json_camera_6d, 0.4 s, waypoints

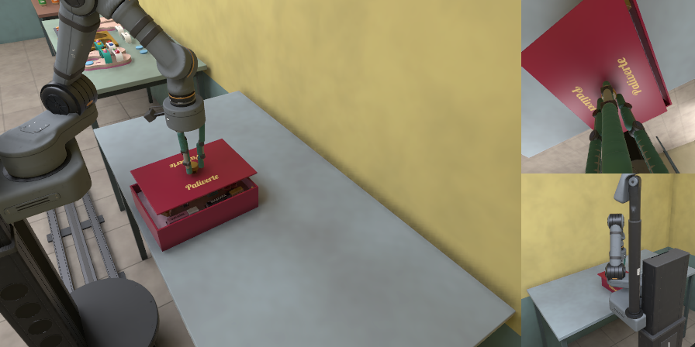R -192 -26 1022, 0 78 63, 70 45 -56, 31. Base. Camera 755, 0 -78 -63
{"arm": {"position": [-0.192, -0.026, 1.022], "rotation": [0.717, -0.440, 0.541, 0.697, 0.452, -0.556], "gripper": 0.031}, "base": [0.000, 0.000, 0.000]}

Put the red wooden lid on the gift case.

{"arm": {"position": [-0.192, -0.003, 1.001], "rotation": [0.718, -0.434, 0.544, 0.696, 0.451, -0.559], "gripper": 0.021}, "base": [0.000, 0.000, 0.000]}
